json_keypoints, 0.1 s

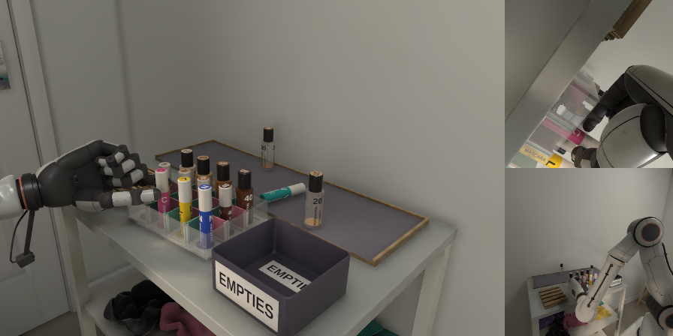R 520 117 880, 52 -85 3, 85 52 2, 14, tips 21 42 177, 21 91 178, 10 63 90, -14 60 80, -31 59 73. Base. Camera 115 -455 1200, 71 60 -38, 65 -76 1
{"arm": {"points": [457.0, 218.9, 876.5, 505.4, 107.9, 879.2, 534.2, 125.6, 879.8], "thumb": [21.3, 42.0, 176.5], "index": [21.5, 90.9, 177.9], "middle": [9.5, 63.2, 90.2], "ring": [-13.9, 60.2, 80.4], "little": [-31.2, 58.8, 73.1]}, "base": [0.0, 0.0, 0.000]}

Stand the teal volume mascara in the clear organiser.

{"arm": {"points": [457.1, 219.0, 893.9, 500.0, 104.6, 896.4, 539.6, 128.9, 897.2], "thumb": [21.3, 33.3, 176.5], "index": [21.0, 99.3, 177.9], "middle": [8.5, 62.2, 101.2], "ring": [-13.9, 56.2, 86.4], "little": [-30.2, 55.8, 81.1]}}
